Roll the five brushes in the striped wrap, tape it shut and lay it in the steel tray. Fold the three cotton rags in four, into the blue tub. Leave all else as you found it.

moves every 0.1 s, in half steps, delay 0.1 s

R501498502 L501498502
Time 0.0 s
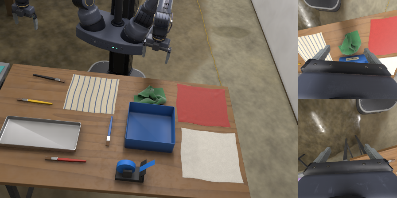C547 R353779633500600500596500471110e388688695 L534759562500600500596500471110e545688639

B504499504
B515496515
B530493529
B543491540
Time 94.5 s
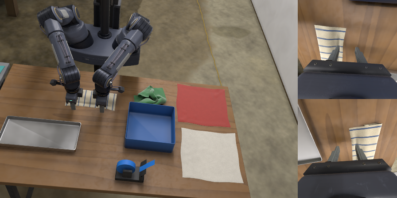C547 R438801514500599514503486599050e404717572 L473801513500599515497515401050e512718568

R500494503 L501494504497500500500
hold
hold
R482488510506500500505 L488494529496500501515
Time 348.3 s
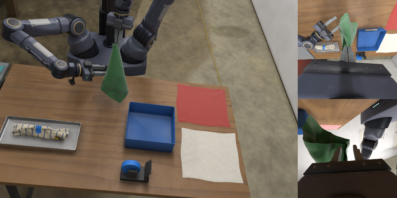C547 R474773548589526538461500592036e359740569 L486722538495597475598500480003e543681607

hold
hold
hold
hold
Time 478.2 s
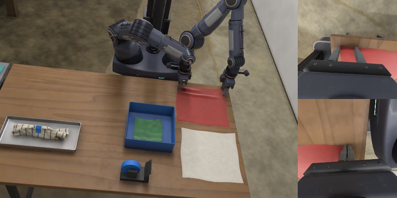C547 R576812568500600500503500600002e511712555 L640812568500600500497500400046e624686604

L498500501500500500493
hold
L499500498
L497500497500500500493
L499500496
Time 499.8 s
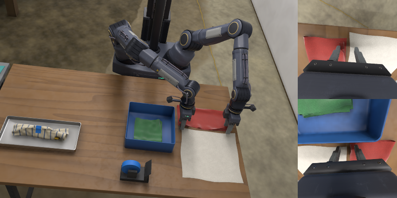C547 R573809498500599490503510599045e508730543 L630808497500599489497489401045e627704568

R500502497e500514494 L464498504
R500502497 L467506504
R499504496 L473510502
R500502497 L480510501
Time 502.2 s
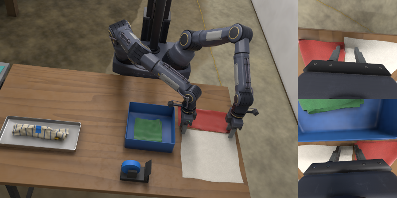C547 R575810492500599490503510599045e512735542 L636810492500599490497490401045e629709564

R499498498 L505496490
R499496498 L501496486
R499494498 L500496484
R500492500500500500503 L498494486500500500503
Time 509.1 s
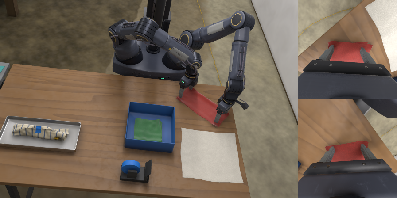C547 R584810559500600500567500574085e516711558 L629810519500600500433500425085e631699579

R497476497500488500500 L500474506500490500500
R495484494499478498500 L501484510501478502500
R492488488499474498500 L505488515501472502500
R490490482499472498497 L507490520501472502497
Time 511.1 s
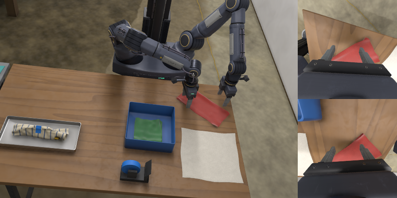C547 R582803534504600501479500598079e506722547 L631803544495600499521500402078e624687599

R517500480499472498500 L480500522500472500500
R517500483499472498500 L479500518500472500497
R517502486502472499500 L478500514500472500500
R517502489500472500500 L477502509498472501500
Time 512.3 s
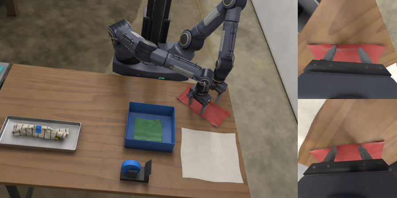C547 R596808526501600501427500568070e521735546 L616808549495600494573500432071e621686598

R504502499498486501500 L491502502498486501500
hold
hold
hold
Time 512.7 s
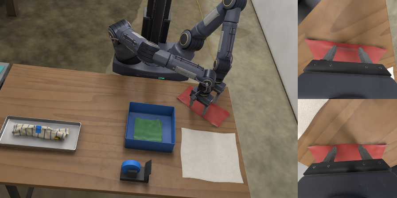C547 R596808526500600501423500563070e522736547 L615808549495600493577500437071e621686598

R498502501 L498502501
R497508500 L498508501
R496514501 L498514501
R496516501 L500516500500502500500
R497514500499502498500 L500514500
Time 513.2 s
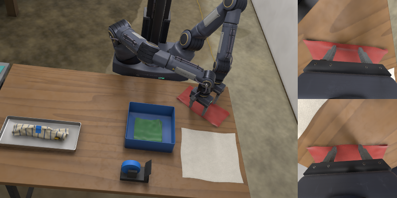C547 R596811526500600501423500563070e522737546 L615811549495600493577500436071e622687595

R497510500 L498510501
L498504501500500500497
L498504501500500500496
L498504501500500500509
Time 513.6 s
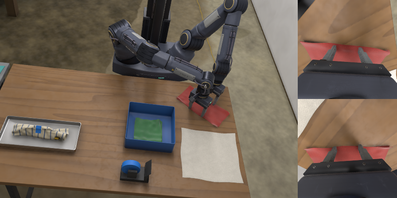C547 R596812526501600500423501564070e522737546 L615812548494600494577500436071e622688594

R498504501
R498504501498500501495 L498504501499500498495
hold
R498504501500500500495
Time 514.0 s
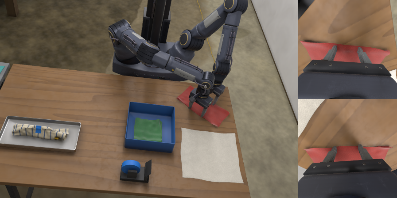C547 R596812526500600500423500564070e522737546 L615812548495600493577500436070e622688594

hold
R498504501500500500504
R498504501500500500507
hold
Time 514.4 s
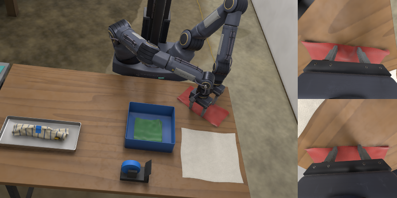C547 R596812526500600500423500564064e522737546 L615812548495600494577500436063e622688594

R497504503500500500514
R497504503500500500495 L500504503500500500495
hold
R498504501498500501495 L498504501499500498495
R498504501498500501495 L498504501497500500495
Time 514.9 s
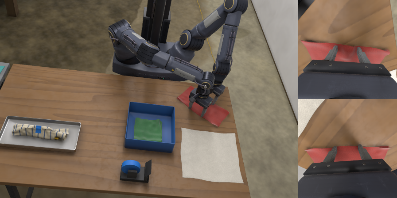C547 R596812526500600500423500564064e522737546 L615812548495600494577500436058e622688594

R497504503500500500495 L498504501498500501497
R497504503500500500497
L500504503499500498497
L500504503499500498490
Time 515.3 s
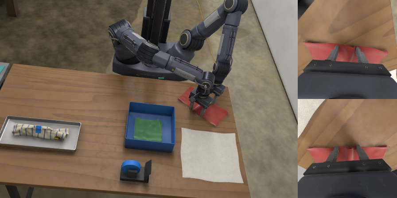C547 R596812526500600500423500564055e522737546 L615812548494600493577500436053e622688594

hold
L498504501500500500509
hold
hold
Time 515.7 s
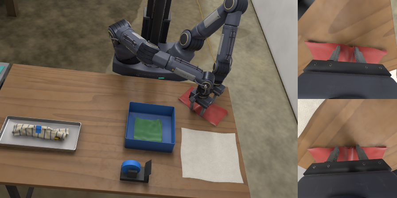C547 R596812526500600500423500564055e522737546 L615812548494600493577500436048e622688594

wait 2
R498504501500500500495 L498504501500500500495
hold
R498504501500500500495 L500504503499500498495
hold
R498504501500500500497 L498504501500500500495
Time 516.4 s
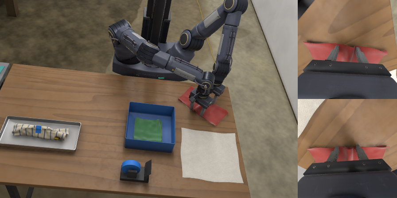C547 R596812526500600500423500564050e522737546 L615812548495600493577500436049e622688594

hold
R497504503500500500497
hold
hold
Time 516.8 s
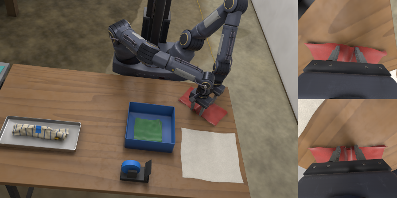C547 R596812526501600500423500564044e522737546 L615812548494600494577500436046e622688594

hold
R498504501498500501495 L498504501500500500495
hold
R497504503500500500497 L500504503497500500497
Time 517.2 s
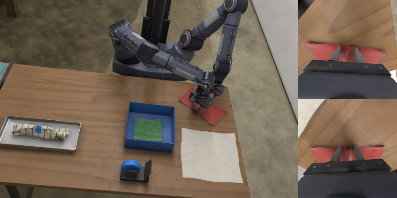C547 R596812526500600500423500564040e522737546 L615812548494600494577500436042e622688594

hold
L498504504500500500500
R498504501
R498504501500500500495 L500504503500500500495
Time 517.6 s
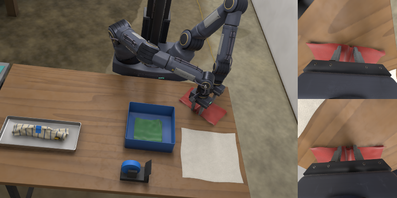C547 R596812526501600500423500564037e522737546 L615812548494600493577500436039e622688594

hold
R497504503500500500497 L498504501499500498497
hold
hold
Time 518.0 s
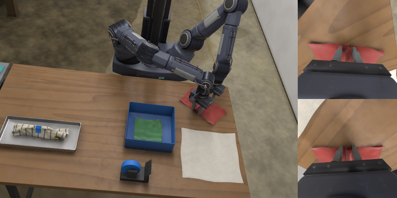C547 R596812526501600500423501564029e522737546 L615812548494600493576500436032e622688594

L498504501500500500500
R498504501500500503495 L498504501500500500495
hold
R498504501500500500497 L500504503500500500496
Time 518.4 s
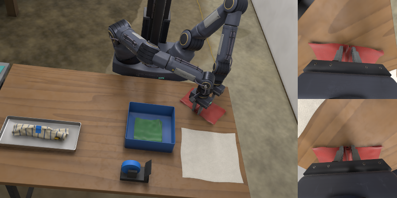C547 R596812526500600500423500564022e523737546 L615812548494600493576500435024e622688594

hold
R497504503
hold
R497504503500500500495 L500504503499500498495
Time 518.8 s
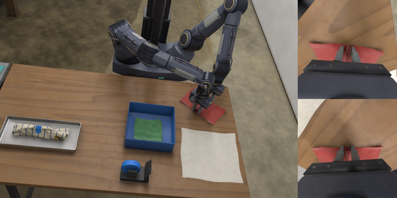C547 R596812526500600500423500564022e522737546 L615812548494600494576500435024e622688594

hold
R498504501500500500497 L498504501500498500496
hold
hold
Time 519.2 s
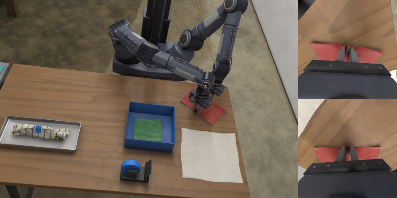C547 R596812526501600500423500564016e522737546 L615812549494600494577500436016e622688594

L500504500
R498504501498500501495 L500504500499500498495
hold
R497504503500500500495 L500504503499500498497
hold
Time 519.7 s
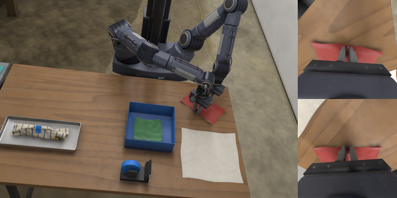C547 R596812526500600500423500564013e522737546 L615812548495600493577500436010e622688594

R498504501500500500496
R498504501500500500504
L501504502500500500497
hold
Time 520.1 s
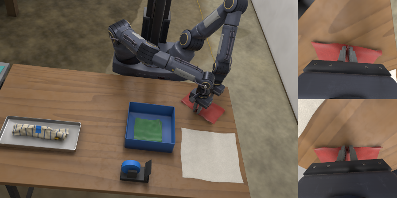C547 R596812526501600500423500564013e522737546 L615812548495600493577500436005e622688594

L498504501500500500497
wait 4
L497504503500500500504
hold
hold
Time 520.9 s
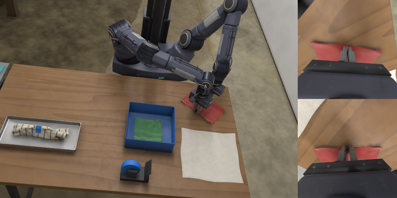C547 R596812526501600500423500564013e522737546 L615812548495600493577500436004e622688594

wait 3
R497502503498500501492 L498502501
hold
R498502501
R498500501 L497500503
R498500501500500500496
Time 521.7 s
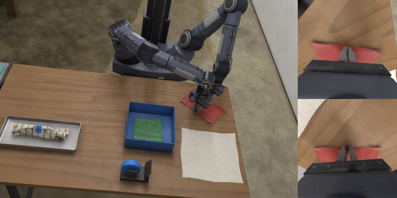C547 R596812526500600500423500564011e522737546 L615812548495600493577500436004e622688594

hold
R497500503500500500496
hold
hold
R498500501
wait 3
L498498501
R498498501 L498496501
R498494501 L498494501
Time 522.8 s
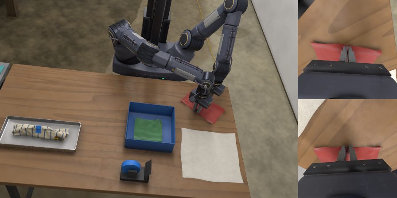C547 R596812526500600500423500564012e522737546 L615812548495600493577500436004e622687594

R498490501 L498492501
R498488501 L498488504
R498488501 L498486504
R498484501 L498484501
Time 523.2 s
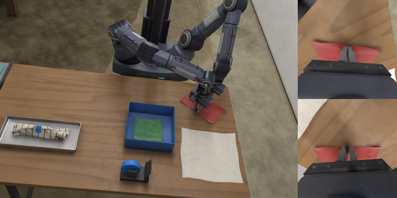C547 R596810526500600500423500564012e522736547 L615810549495600493577500436004e622687597

R498478501 L498480501
R498474501 L498474501
R497472503 L498472501
R498476501 L498476501
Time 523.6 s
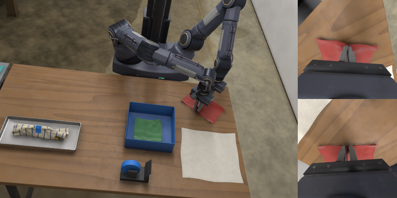C547 R596805526500600500423500564012e522733547 L615805548495600493577500436004e620685601

R498484501 L498484501
R498492501 L498490501
hold
hold
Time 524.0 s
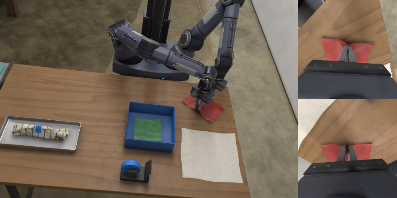C547 R596803526500600500423500564012e522732548 L615803548495600493577500436004e620684603

hold
R498490501 L498490501
R498478501 L498480501
R498464501e498494501 L498466501
R497456503 L498456501
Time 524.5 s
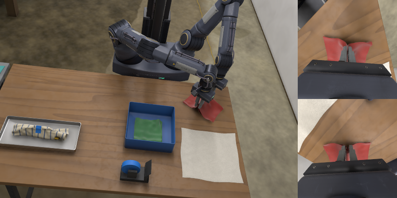C547 R596799526500600500423500564012e521731548 L615799548495600493577500436004e619683607

R497454503 L498452501
R500452503 L500454503
R500456503502502499500 L498456501500502500500
R498458501503502497500 L498460501502504499500
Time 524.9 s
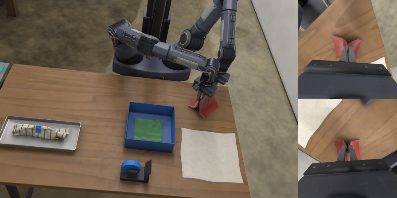C547 R596789526501600500423500564012e521727550 L615789548495600493577500436004e616682614

R498460501503502497500 L500460500503504497500
R497462503503504497500 L500462500503502497500
R495466504503504497500 L500466500503502497500
R493470504503504497500 L496470501503504497500
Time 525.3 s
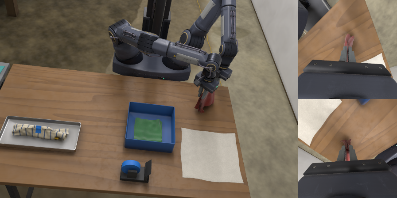C547 R596781526502600503425500566012e520724551 L615781548496600495575500434004e615682618

R478476511502512499500 L484478503502514499500
R459480519500524500500 L470482505500524500500
R432484529500528500500e421464491 L450484509500526500500
R412486535502528499500 L432486510500528500500
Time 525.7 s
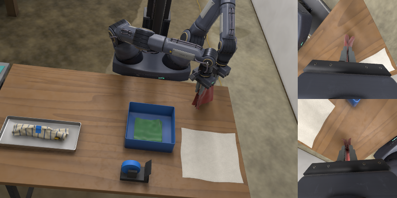C547 R587777530503600503436500576012e510718550 L609777549496600497565500424004e615682620

R404490535502526499500 L426490508500528500500
R404492529500528500500 L424492507500528500500
R412494520501526502500 L429494503500526500500
R415496512501524502500 L431496499500524500500
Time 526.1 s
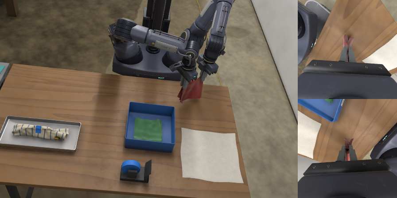C547 R567775535504600502452501588012e489709553 L593775550496600498547500412004e616682618

R420498508500522500500e427480520 L430498492500522500500
R420496508500522500500e430482523 L431498487498522501500
R419496506501524502500 L430498483498524501500
R426498505501522502500 L433498480500522500500
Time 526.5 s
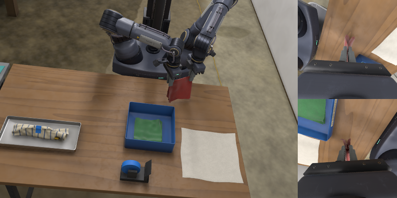C547 R550775537505600501468500595012e473704558 L578775547496600498531499405004e616682609

R432500503500522500500 L438498477500522500500
R437498503500522500500 L441498474500522500500
R439498499500520500500 L443498470498520501500
R443498491500516500500 L447498466500516503500
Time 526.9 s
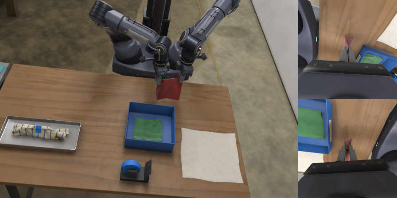C547 R536775537505600501484500599012e463700566 L565775541496600499516500401004e614683596

R443498480500514500500 L447500459500514500500
R447498472500512500500 L447500453500514500500
R453500469500512500500e475506508 L451500455498514501500
R460498471498514501500e480506504 L459498458498514501500
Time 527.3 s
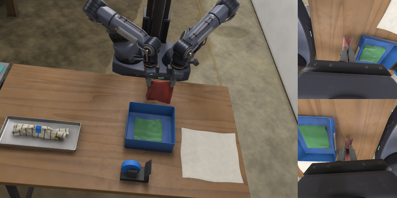C547 R525775531505600500494500600012e456699570 L554775531495600500506500400004e609687582

R468498478498514501500e488504505 L471498469498514501500
R479498484500512500500 L482498481500512500500
R491498492500508500500 L491498492500508500500
hold
